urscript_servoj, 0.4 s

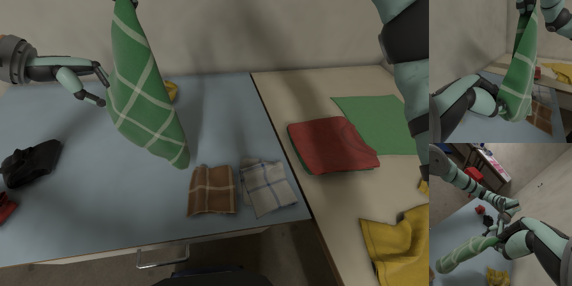R joints 121 35 -43 78 143 -109 29, 470 61 500, 0 0 -100, 6 100 0, 0, tips 11 41 101, 17 45 104, 5 46 105. L joints 59 62 -9 110 140 -95 58, 472 150 345, -45 -53 -72, -76 65 0, 0, tips 10 -40 101, 18 -43 104, 2 -46 105. Torso joints 128. Base. Head -5 38. Camera 227 -6 567, 57 -7 -82, -8 -100 3
servoj([2.1083, 0.6147, -0.7452, 1.3675, 2.4935, -1.9099, 0.5108]) # right
rq_move(255) # right
set_thumb([0.011, 0.041, 0.101]) # right
set_index([0.017, 0.045, 0.104]) # right
set_middle([0.005, 0.046, 0.105]) # right
servoj([1.0351, 1.0739, -0.1541, 1.9268, 2.4366, -1.6610, 1.0189]) # left
rq_move(255) # left
set_thumb([0.010, -0.040, 0.101]) # left
set_index([0.018, -0.043, 0.104]) # left
set_middle([0.002, -0.046, 0.105]) # left
set_torso([0.128])
set_base([0.000, 0.000, 0.0000])
set_head([-0.0870, 0.6644])

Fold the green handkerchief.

servoj([2.1534, 0.4889, -0.7133, 1.1784, 2.6527, -2.0446, 0.2954]) # right
rq_move(254) # right
set_thumb([0.017, 0.062, 0.088]) # right
set_index([0.017, 0.027, 0.095]) # right
set_middle([0.004, 0.036, 0.100]) # right
servoj([1.0826, 1.0178, -0.2153, 1.8111, 2.6018, -1.7683, 0.9041]) # left
set_thumb([0.016, -0.063, 0.087]) # left
set_index([0.016, -0.025, 0.095]) # left
set_middle([0.004, -0.036, 0.099]) # left
set_base([0.000, 0.000, -0.0001])
